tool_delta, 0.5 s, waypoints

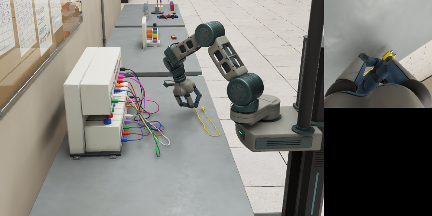R 138 756 1923, 35 92 16, 91 -38 18, 0, tips 0 4 148, -23 0 93, 0 19 156, 16 0 122. Base. Camera 789, 0 37 93, 100 1 0

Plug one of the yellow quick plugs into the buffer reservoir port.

R500503473524497482500t500506496i499500505m500485492r507500486 B500500500
